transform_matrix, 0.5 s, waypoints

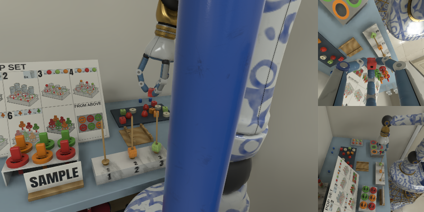R 361 2 236, 2 19 -98, -48 86 15, 22, tips 0 -18 147, 18 11 146, -15 9 146. Base. Camera -178 248 438, 82 -41 -40, -43 -90 5
matrix: -0.878 -0.477 0.025 0.361 -0.465 0.865 0.189 0.002 -0.112 0.155 -0.982 0.236; gripper: 0.022; thumb: 0.000 -0.018 0.147; index: 0.018 0.011 0.146; middle: -0.015 0.009 0.146
base: 0.000 0.000 0.000

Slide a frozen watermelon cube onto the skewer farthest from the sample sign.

matrix: -0.863 -0.505 0.006 0.327 -0.495 0.848 0.191 0.001 -0.102 0.162 -0.982 0.230; gripper: 0.007; thumb: 0.000 -0.014 0.145; index: 0.014 0.006 0.144; middle: -0.014 0.008 0.146
